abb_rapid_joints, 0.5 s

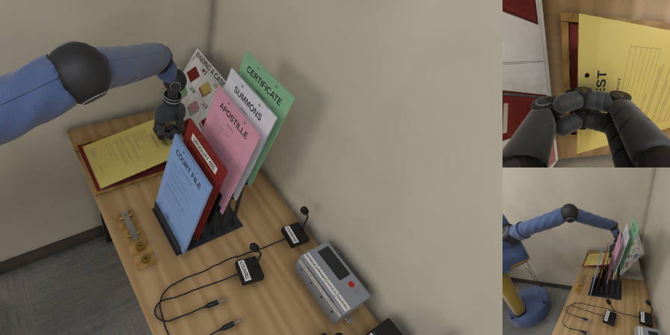R joints -52 127 15 70 -58 40 -20, 735 -802 36, -6 9 -99, -51 85 11, 0, tips 0 3 163, 15 -26 119, -15 -25 119. Torso joints 575. Base. Camera -248 -946 1014, 67 -13 -73, -1 -98 18
MoveAbsJ [-52.0,126.8,14.5,69.7,-57.7,39.9,-19.8], vmax, fine, tool0;
g_MoveTo 0.0;
Set_thumb [0.0,3.2,162.6];
Set_index [15.2,-25.5,119.2];
Set_middle [-15.2,-25.0,118.5];
Set_torso [574.7];
Set_base [0.0,0.0,0.0];

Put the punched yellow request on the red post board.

MoveAbsJ [-54.7,127.5,14.8,67.1,-57.1,43.4,-20.8], vmax, fine, tool0;
Set_thumb [0.0,16.0,152.1];
Set_index [15.2,-27.9,119.4];
Set_middle [-15.2,-25.8,120.6];
